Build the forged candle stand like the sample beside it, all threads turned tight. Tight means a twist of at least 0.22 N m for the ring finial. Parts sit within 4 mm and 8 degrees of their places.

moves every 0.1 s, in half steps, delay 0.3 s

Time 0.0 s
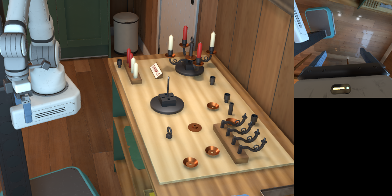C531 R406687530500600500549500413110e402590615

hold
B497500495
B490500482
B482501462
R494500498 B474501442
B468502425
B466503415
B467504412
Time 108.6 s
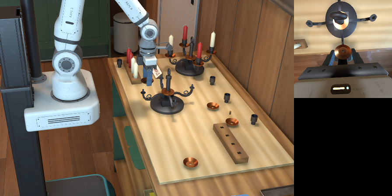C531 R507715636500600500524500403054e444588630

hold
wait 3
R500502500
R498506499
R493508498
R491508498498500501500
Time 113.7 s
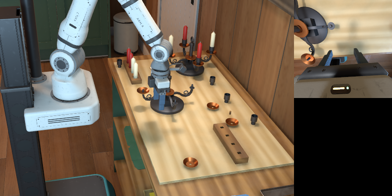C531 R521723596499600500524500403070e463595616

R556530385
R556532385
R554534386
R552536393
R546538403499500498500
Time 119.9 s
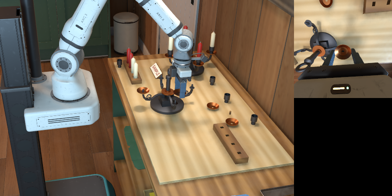C531 R540717615500600500524500403053e470597623

R493508498
R491508498
R491508498
R493508498
R493508498
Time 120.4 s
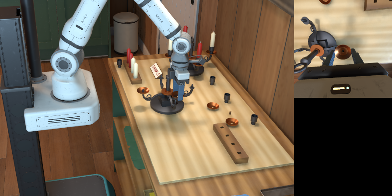C531 R538719615500600500524500403053e470597623

R495508497
R498506499
R500506500
R500504500
R500506500
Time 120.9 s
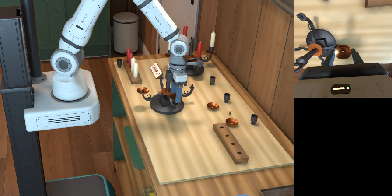C531 R536721614500600500524500403053e471597623

R500508500
R500510500
R498512501
R498512501
R500508500
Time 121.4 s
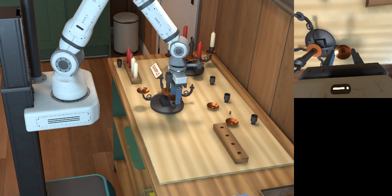C531 R536724614500600500524500403053e472598622

R500506500
R500504500
hold
hold
R500500500500502500511
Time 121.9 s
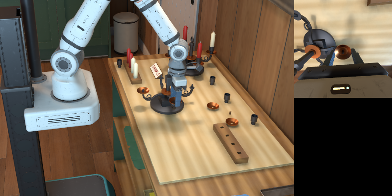C531 R536726614500600500524500403053e474599622

hold
hold
hold
R500496500
R502482499500498500500
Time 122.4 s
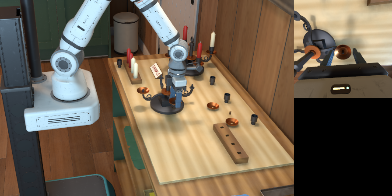C531 R536726614500600500523500403064e474599622

R508468500500498500506
R532468497
R558480493
R591502490
R612518490
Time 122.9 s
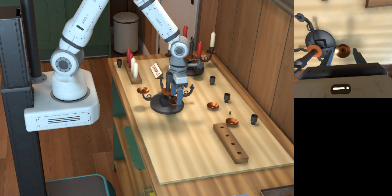C531 R539721614500600500524500403070e472598623

R622532489
R621540487
R621544487
R619548488
R609550489
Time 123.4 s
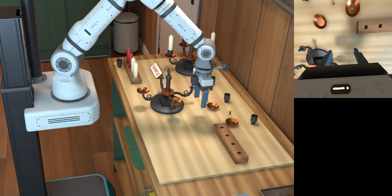C531 R567726611499600500524500403070e493613620

R593548491
R567540495
R541532496
R518520499
R506508498
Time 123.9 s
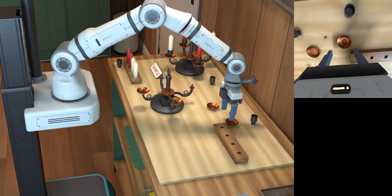C531 R592737609499600500524500403070e510633619

R500504500
hold
hold
hold
hold
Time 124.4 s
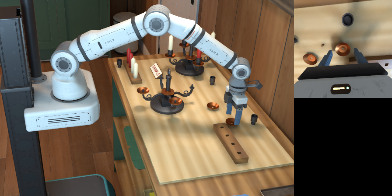C531 R596741608500600500524500403070e514640618

R500510500
R500520500
R500524500
R498520501500500500477
R498512501
R500506500
hold
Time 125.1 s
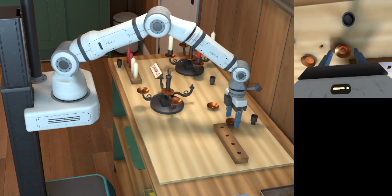C531 R596745608500600500524500403070e515642618

hold
hold
R500500500500500500492
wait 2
R497484503
R494468508
R478452525
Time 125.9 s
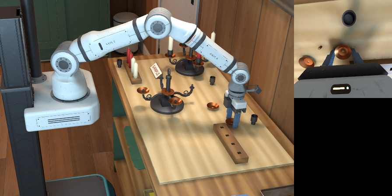C531 R596746608500600500524500403054e515643618

R462446542
R447440560
R439436570
R433438576
R432442579
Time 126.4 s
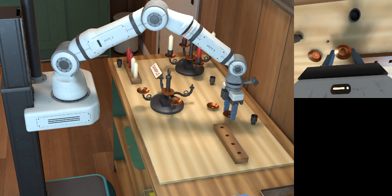C531 R590736615500600500524500403054e508630623

R432444579
R432448579
R438456573
R445466562
R459480545
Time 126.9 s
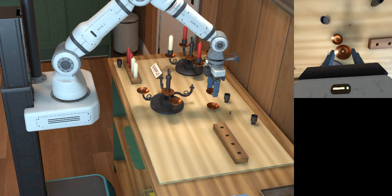C531 R574722633501600500524500403054e495614631

R474492531
R488502516
R497504505
hold
R499502498
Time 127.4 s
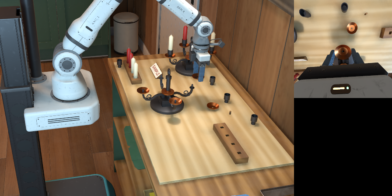C531 R561715649500600500524500403054e484606637

hold
hold
hold
hold
hold
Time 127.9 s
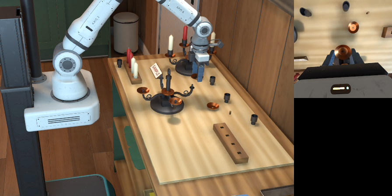C531 R561716649500600500524500403054e484606637

R498500501
R496504499
R494506500
R493508498
R493508498
R495508497
R496506499
R494506500
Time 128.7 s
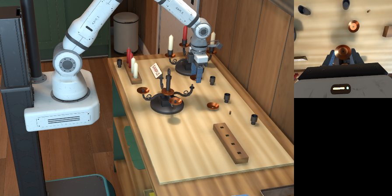C531 R560717648500600500524500403054e484606637

R493508498
R493508498
R493508498
R494506500
R494506500
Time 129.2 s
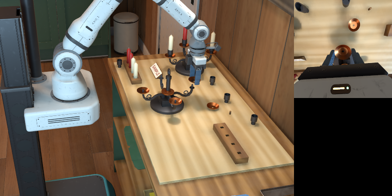C531 R558720648500600500524500403054e484606637

R493506498
R495506497
R498506499
R500506500
R500504500
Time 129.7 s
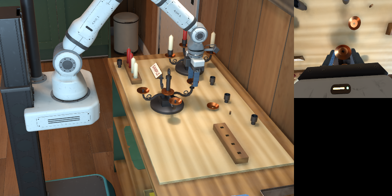C531 R556721648500600500524500403054e484606637

R500506500
R500508500
R500510500
R500512500
R500512500
